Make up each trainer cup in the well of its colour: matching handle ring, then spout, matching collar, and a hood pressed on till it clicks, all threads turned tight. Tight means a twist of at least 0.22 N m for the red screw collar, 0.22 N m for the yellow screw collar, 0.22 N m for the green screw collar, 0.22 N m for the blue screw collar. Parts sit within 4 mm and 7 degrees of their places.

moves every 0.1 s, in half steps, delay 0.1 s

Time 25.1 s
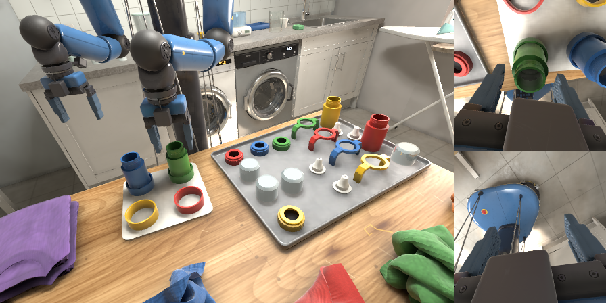C536 R386574401500600500400500494094e393536478 L461580367500600499400500493071e490536441

L536458517
L561486530502502501500
L583504540502504501500
L592510544
L595508544501502498500
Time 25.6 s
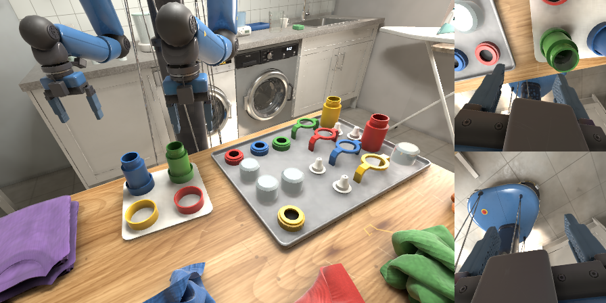C536 R386574401500600500400500494094e393536478 L477573375499600500400499495071e494538447

L595506544499504497500
L594504545
L594502545501502498500
L595502544501502498500
L595502544501504498500
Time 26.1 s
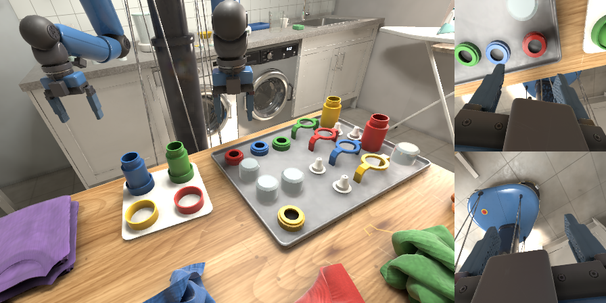C536 R386574401500600500400500494094e393536478 L503574387499600500400499498071e498539462

L595500544
L595502544501502498500
L596506545501502498500
L596506545501504498500
L596506545
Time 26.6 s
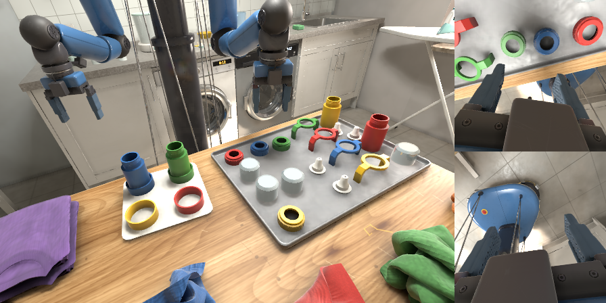C536 R386574401500600500400500494094e393536478 L529575399499600500400499500071e496539468

L595506544499502497500
L596506542499504497500
L597506543
L596506545501502498500
L596506545501502498500
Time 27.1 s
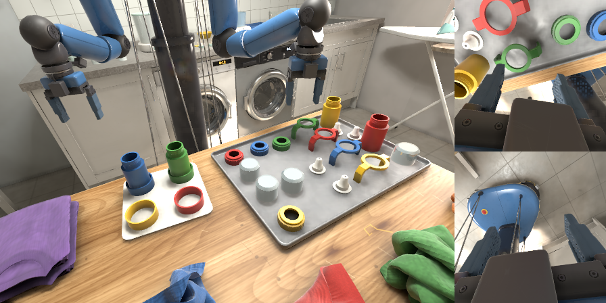C536 R386574401500600500400500494094e393536478 L555576411499600499400499503071e497539463

L596506545503504499500
L595506544
L586504539502502496500
L566502529
L542502518501502498500
